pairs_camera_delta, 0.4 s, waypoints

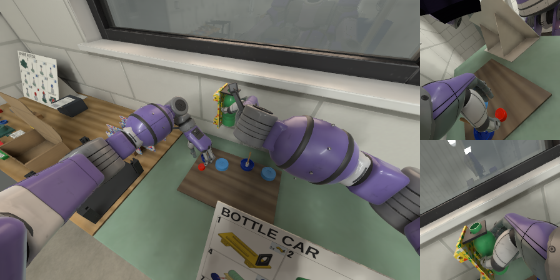R 70 -111 514, -51 -13 85, 80 -42 42, 40, tips 15 20 124, 22 75 125, 4 75 125, -13 72 122. L -38 76 625, 3 72 69, -83 -37 42, 46, tips 15 -16 124, 24 -77 125, 6 -77 125, -10 -40 66. Base. Camera 565, 0 -71 -71

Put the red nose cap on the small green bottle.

R: position x=+0 y=+0 z=+1 rotation rx=+0.2 ry=+0.6 rz=+0.3 grip=-15 thumb thumb_x=+2 thumb_y=+37 thumb_z=-13 index index_x=-1 index_y=-20 index_z=-5 middle middle_x=+0 middle_y=-14 middle_z=-4 ring ring_x=+1 ring_y=-7 ring_z=-2 | L: position x=+3 y=+36 z=+35 rotation rx=+0.5 ry=+0.1 rz=+0.1 grip=+1 thumb thumb_x=+0 thumb_y=+0 thumb_z=+0 index index_x=+0 index_y=+0 index_z=+0 middle middle_x=+0 middle_y=+0 middle_z=+0 ring ring_x=+0 ring_y=+0 ring_z=+0 | base forward=+0 left=+0 turn_left=+0.0
